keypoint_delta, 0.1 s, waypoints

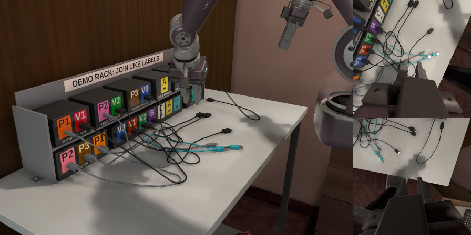R 355 198 1134, -28 96 5, 20 1 98, 29. L 46 317 930, 13 91 40, 95 0 -31, 23. Base. Camera 490, 0 38 93, 100 -1 0

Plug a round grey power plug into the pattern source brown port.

R500500500500500500500500500 L537570544534500453558500491 B500500500
